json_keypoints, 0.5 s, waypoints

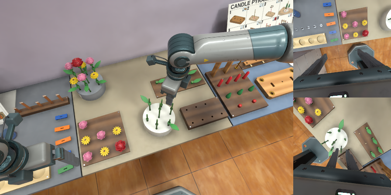R 584 -84 195, 0 0 -100, 71 -70 0, 30. L 442 354 244, 0 0 -100, 0 -100 0, 128. Base. Camera 298 90 793, 47 -12 -88, -29 -96 -2
{"right": {"points": [584.6, -84.1, 314.9, 566.7, -66.1, 195.0, 602.1, -101.3, 194.9]}, "left": {"points": [442.3, 354.5, 364.5, 442.3, 280.3, 244.6, 442.1, 428.3, 244.4]}, "base": [0.0, 0.0, 0.000]}

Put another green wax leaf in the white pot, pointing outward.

{"right": {"points": [738.5, -102.7, 230.4, 714.4, -98.9, 110.3, 763.8, -105.9, 110.5]}, "left": {"points": [442.8, 354.5, 364.4, 442.7, 280.2, 244.6, 442.5, 428.2, 244.2]}}
